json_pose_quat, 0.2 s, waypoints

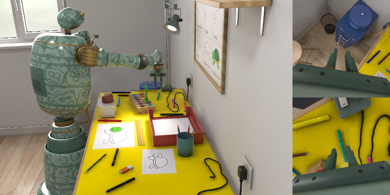R 637 -216 74, -4 -3 -100, 66 -76 0, 27. L 511 297 234, 52 -11 -85, -20 -98 0, 23. Base. Camera -843 -1735 769, 63 70 -35, 73 -68 -4
{"right": {"position": [0.637, -0.216, 0.074], "rotation": [0.007, 0.937, 0.350, -0.022], "gripper": 0.027}, "left": {"position": [0.511, 0.297, 0.234], "rotation": [0.029, 0.956, -0.097, 0.274], "gripper": 0.023}, "base": [0.000, 0.000, 0.000]}

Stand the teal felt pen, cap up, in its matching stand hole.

{"right": {"position": [0.637, -0.217, 0.042], "rotation": [0.005, 0.939, 0.344, -0.021]}, "left": {"position": [0.510, 0.296, 0.234], "rotation": [0.030, 0.956, -0.096, 0.274]}}
